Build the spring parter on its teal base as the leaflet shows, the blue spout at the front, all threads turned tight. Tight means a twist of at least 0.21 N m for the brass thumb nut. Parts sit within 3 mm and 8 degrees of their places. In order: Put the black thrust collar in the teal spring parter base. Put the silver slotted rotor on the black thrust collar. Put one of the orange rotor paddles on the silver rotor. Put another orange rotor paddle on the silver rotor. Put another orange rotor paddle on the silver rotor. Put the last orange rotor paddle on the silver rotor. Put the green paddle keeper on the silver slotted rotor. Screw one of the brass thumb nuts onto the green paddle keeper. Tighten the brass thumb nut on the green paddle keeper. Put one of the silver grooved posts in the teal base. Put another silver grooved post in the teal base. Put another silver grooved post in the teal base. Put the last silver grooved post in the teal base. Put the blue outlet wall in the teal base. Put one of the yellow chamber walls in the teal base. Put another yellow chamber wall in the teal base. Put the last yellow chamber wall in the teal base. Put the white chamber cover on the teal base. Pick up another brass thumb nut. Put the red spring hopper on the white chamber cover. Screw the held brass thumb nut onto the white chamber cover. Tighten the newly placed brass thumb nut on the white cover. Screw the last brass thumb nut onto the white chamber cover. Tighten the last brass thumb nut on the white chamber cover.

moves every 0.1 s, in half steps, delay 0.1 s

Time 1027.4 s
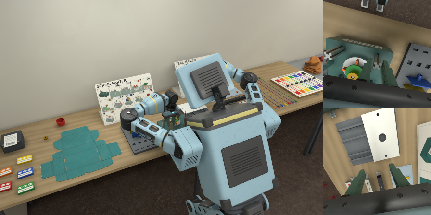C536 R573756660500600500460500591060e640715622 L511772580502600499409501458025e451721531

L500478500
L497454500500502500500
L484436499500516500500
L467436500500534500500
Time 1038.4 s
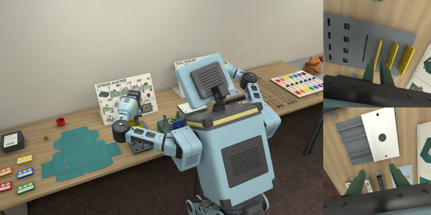C536 R573756660500600500460500591060e640715622 L453777588500600500459500591015e442728512

hold
hold
L500500500
L500502500
L500516500
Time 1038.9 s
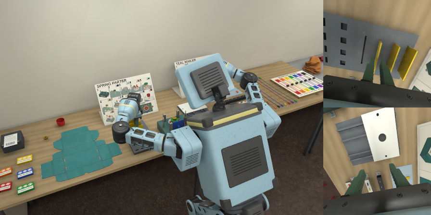C536 R573756660500600500460500591060e640715622 L453779588500600500459500591015e442728512

L500528500e500502500
L500530500
L501522502
L503514500
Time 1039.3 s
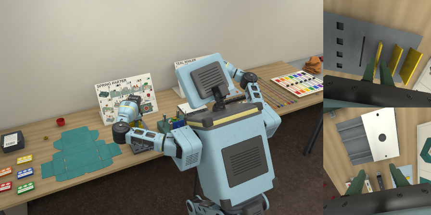C536 R573756660500600500460500591060e640715622 L453785588500600500459500591015e442730512

hold
L500500500
L500500500500500500485
hold
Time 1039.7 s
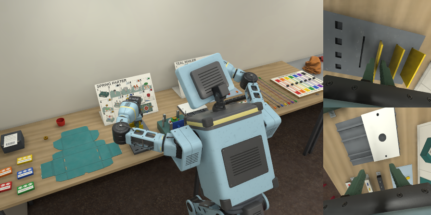C536 R573756660500600500460500591060e640715622 L453785589500600500459500591007e442730512

hold
hold
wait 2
L500478500
L500452500
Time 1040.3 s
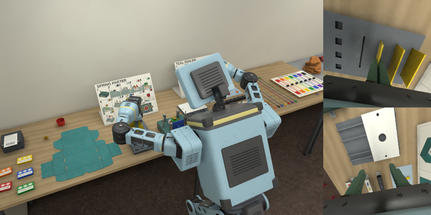C536 R573756660500600500460500591060e640715622 L453785588500600500458500591003e442729512

L507426502
L518412507
L535414513
Re502500499 L555426518e517460535
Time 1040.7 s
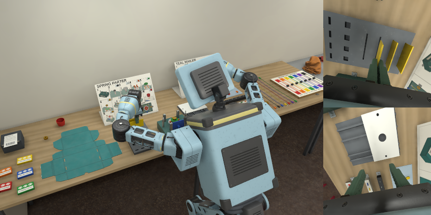C536 R573756660500600500460500591060e640715622 L456768589500600501459499591003e444723515

L571442523498500501500
L581458526
L589474530
L592484530e532480551
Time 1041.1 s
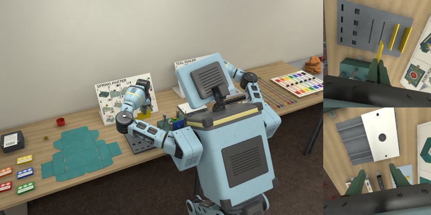C536 R573756660500600500460500591060e640715622 L472756595499600500459500591003e449717526

L593488529500500500500
L594490530
L593492532500500500500
L592492530
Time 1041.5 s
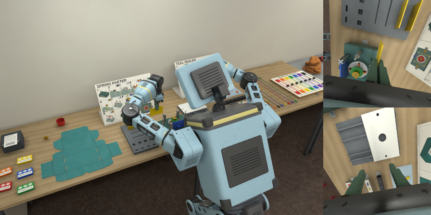C536 R573756660500600500460500591060e640715622 L493754602499600500459500591003e458714538

L588496528e550488552
L578500526e547484542
L553508517e532494528
L526516508e514506515
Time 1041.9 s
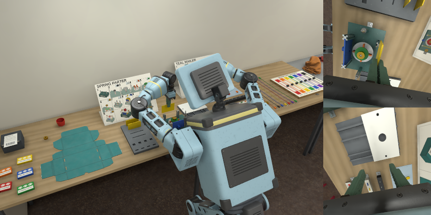C536 R573756660500600500460500591060e640716622 L511753608499600499459500591003e467712548

L507512502e501510504
L500506500500500500500e500506503
L500500500e501500502
hold
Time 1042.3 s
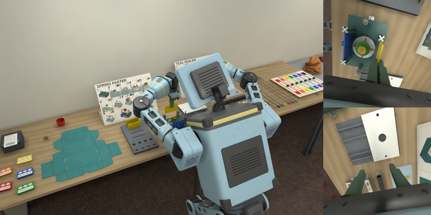C536 R573756660500600500460500591060e640715622 L513755609499600499458500591003e468713548

hold
hold
hold
L500502500
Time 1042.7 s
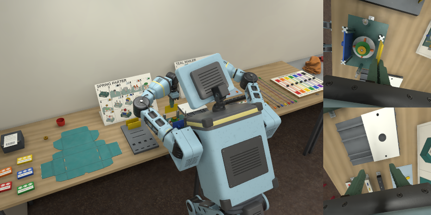C536 R573756660500600500460500591060e640715622 L513755609499600499459500591003e468713548

L500506500502500499500
L500508500
L500508500
L500510500
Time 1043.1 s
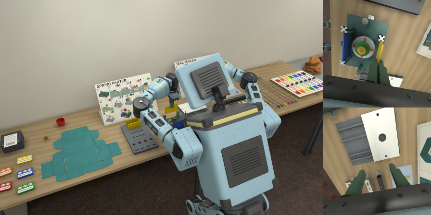C536 R573756660500600500460500591060e640715622 L513757609500600500459500591003e467714548

L499512498
L499508498
hold
hold
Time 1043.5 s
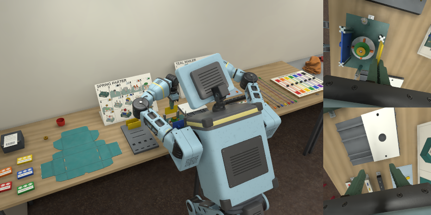C536 R573756660500600500460500591060e640715622 L513759609500600500459500591003e467715548

L500520500
L500540500
L498548501
L500548500
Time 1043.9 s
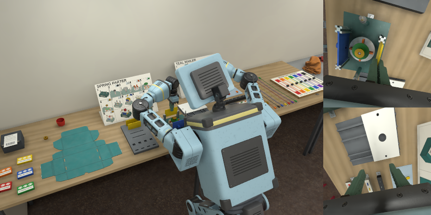C536 R573756660500600500460500591060e640715622 L513767609500600500458500591003e466719548

L500536500e494512499
L500524500
L500512500
L500506500
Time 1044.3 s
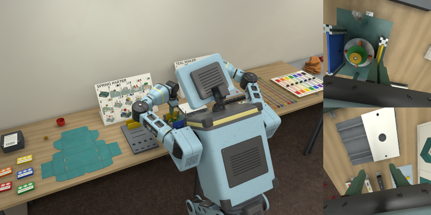C536 R573756660500600500460500591060e640715622 L513772609500600500458500591003e465721548

hold
hold
L500500500500500500510
L500500500500500500509
hold
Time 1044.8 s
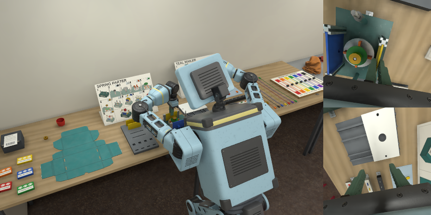C536 R573756660500600500460500591060e640715622 L513772609500600500458500591012e465721548

hold
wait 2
L502476499
L500452500
L493430501
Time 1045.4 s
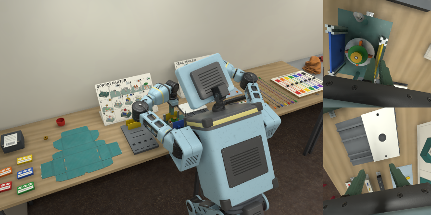C536 R573756660500600500460500591060e640715622 L513766609500600500458500591012e466719548

L478426497500500500503
L447460493e478482474
L417504488499500498500e459504461
L403528486e452514451
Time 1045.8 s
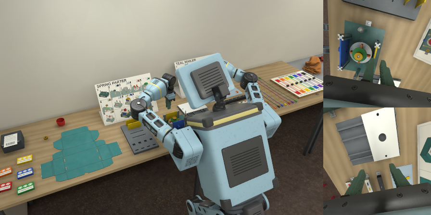C536 R573756660500600500460500591060e640715622 L499759607500600500459500591015e461715543

L403532486
L405530485
L408530485
L406528487
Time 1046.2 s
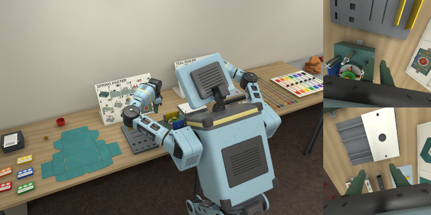C536 R573756660500600500460500591060e640715622 L481765604500600500459500591015e453720533

L405528488
L405530488e477512464
L405530485
L411528486
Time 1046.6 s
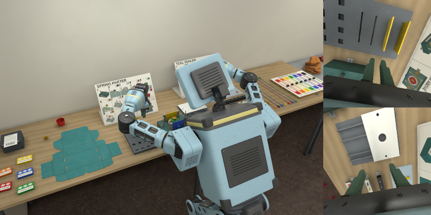C536 R573756660500600500460500591060e640716622 L457772600500600500459500591015e447724525

L423528489500500500500
L452532494
L483530498
L497518500
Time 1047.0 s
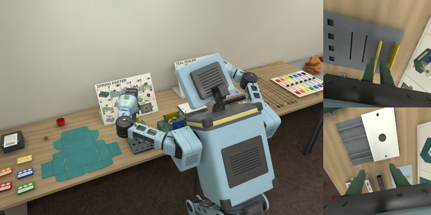C536 R573756660500600500460500591060e640715622 L448778599500600500459500591015e446728522

hold
hold
L501516502
L501530502
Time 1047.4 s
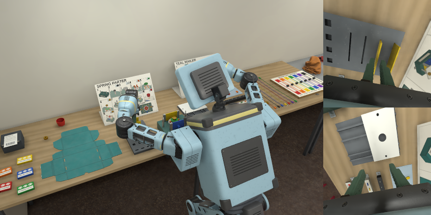C536 R573756660500600500460500591060e640715622 L448780599500600500459500591015e446728522

L503532500
L503524500e500502500
L500514500
hold
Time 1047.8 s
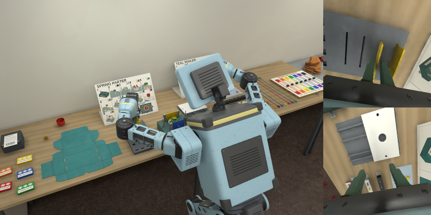C536 R573756660500600500460500591060e640715622 L448785599500600500459500591015e446730522

hold
L500500500500500500485
hold
hold
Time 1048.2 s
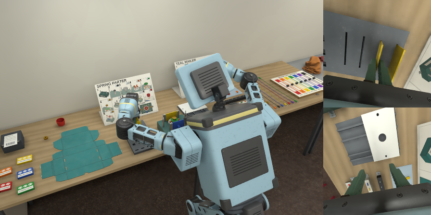C536 R573756660500600500460500591060e640715622 L448785599500600500459500591003e446730522

hold
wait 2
L500476500
L501450502500498500500
L508424501500482500500
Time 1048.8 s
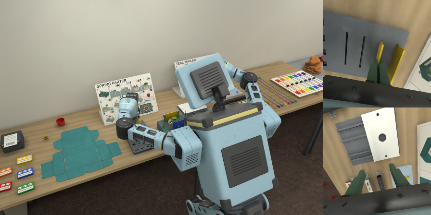C536 R573756660500600500460500591060e640715622 L448782599500600500458500591003e446728522

L518412501500464500500
L537410502500456500500
L557420501498456501500e514456515
L572438502498456501500
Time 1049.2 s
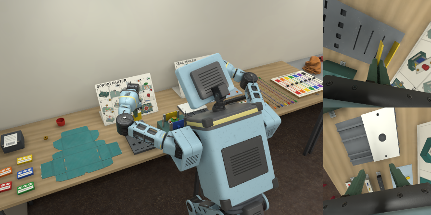C536 R573756660500600500460500591060e640715622 L456761599500600500433500574003e448720524

L585452502498454501500
L594466503500454500500
L596474504500452500500
L596480504500452500500e525474529
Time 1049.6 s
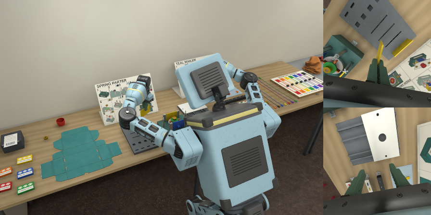C536 R573756660500600500460500591060e640715622 L476753600500600499411500546003e452715530

L598482505500454500500
L599484504500454500500
L599484504500454500500
L599484504500454500500
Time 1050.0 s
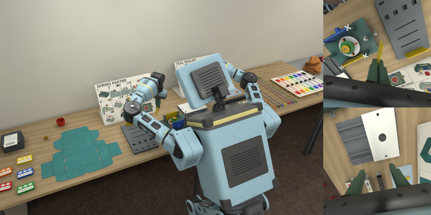C536 R573756660500600500460500591060e640715622 L496750601500600499401500517003e459710538

L596484504500454500500e544474537
L599486504500452500500e548472536
L596496504500454500500e551476536
L585516502500456500500
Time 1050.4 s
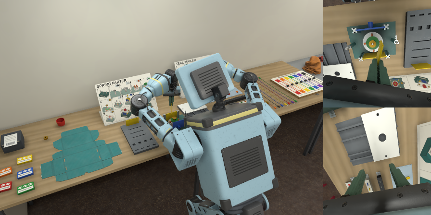C536 R573756660500600500460500591060e640715622 L517747602500600499402500482003e470704546

L567536501500460500500
L537542502502474499500
L513534500502490499500
L500518500
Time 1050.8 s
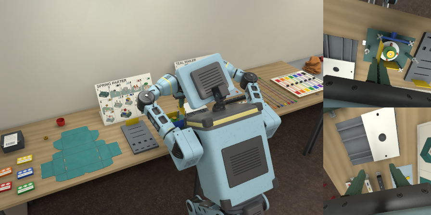C536 R573756660500600500460500591060e640715622 L530754603500600499409500459003e474706551

L497506500
hold
L500500500
hold
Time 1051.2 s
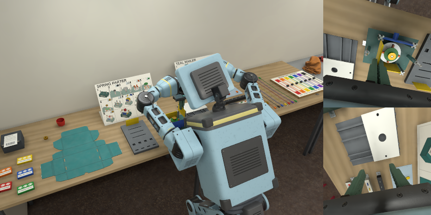C536 R573756660500600500460500591060e640715622 L529755603500600499409500459003e473706551

L500504500502500499500
L500508497
L500510497500498497500
L500512500
L500512500
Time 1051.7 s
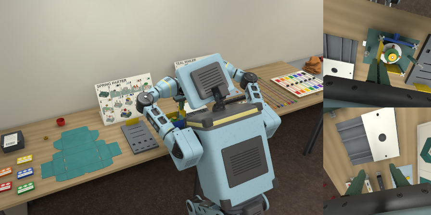C536 R573756660500600500460500591060e640715622 L529757603502600500409502458003e472708550

L500510500
L500506500
hold
hold
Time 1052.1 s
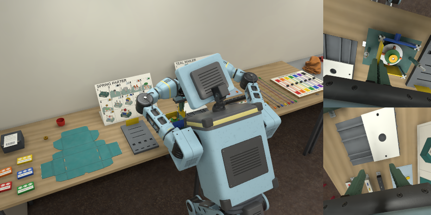C536 R573756660500600500460500591060e640715622 L529759602502600500409502458003e472709551

L500502500
L500520500
L500538500e496512501
L500548500
L500546500
